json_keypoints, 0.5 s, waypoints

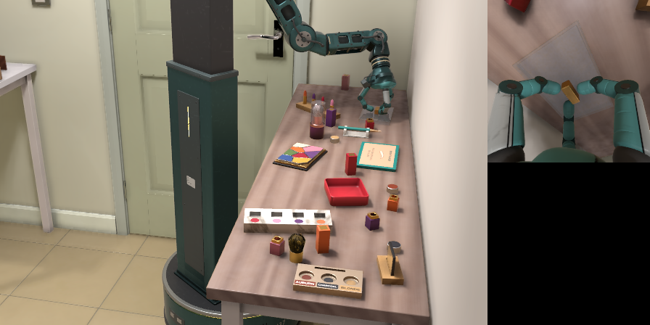R 418 -280 17, 0 0 -100, 46 89 0, 30, tips 0 -23 136, 20 12 136, -20 12 137. Base. Camera -1196 -1490 710, 59 70 -41, 77 -64 0
{"arm": {"points": [417.7, -280.5, 136.6, 406.3, -302.4, 16.6, 429.1, -258.1, 16.6], "thumb": [0.0, -23.1, 136.4], "index": [19.9, 11.5, 136.3], "middle": [-20.4, 11.8, 136.7]}, "base": [0.0, 0.0, 0.000]}

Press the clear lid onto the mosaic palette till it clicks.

{"arm": {"points": [417.7, -280.4, 136.7, 409.6, -296.1, 16.7, 425.9, -264.4, 16.8], "thumb": [0.0, -15.7, 136.5], "index": [13.6, 8.2, 136.4], "middle": [-12.4, 7.0, 136.9]}}
